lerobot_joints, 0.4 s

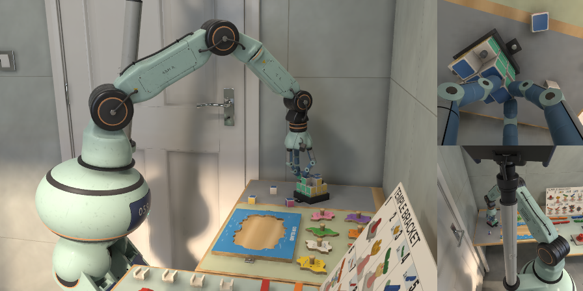R joints -33 46 79 -5 43 -127, 484 338 818, 4 5 -100, -96 29 -2, 16, tips 0 -21 146, 5 3 146, -18 11 147. Torso joints 245. Base. Camera 577 -1148 1277, -24 94 -24, 97 24 -2
{"j1.pos": -32.8, "j2.pos": 46.2, "j3.pos": 79.3, "j4.pos": -5.1, "j5.pos": 43.5, "j6.pos": -127.0, "grip.pos": 11, "thumb_x.pos": 0.0, "thumb_y.pos": -20.9, "thumb_z.pos": 146.2, "index_x.pos": 5.0, "index_y.pos": 3.1, "index_z.pos": 145.7, "middle_x.pos": -17.7, "middle_y.pos": 10.8, "middle_z.pos": 146.6, "t1.pos": 244.9, "forward.pos": 0.0, "left.pos": 0.0, "turn_left.pos": 0.0}

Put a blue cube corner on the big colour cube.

{"j1.pos": -32.8, "j2.pos": 46.2, "j3.pos": 79.3, "j4.pos": -5.2, "j5.pos": 43.4, "j6.pos": -126.7, "grip.pos": 35, "thumb_x.pos": 0.0, "thumb_y.pos": -34.9, "thumb_z.pos": 146.3, "index_x.pos": 26.9, "index_y.pos": 15.8, "index_z.pos": 146.7, "middle_x.pos": -29.8, "middle_y.pos": 17.1, "middle_z.pos": 146.6, "t1.pos": 244.9, "forward.pos": -0.1, "left.pos": 0.1, "turn_left.pos": 0.0}
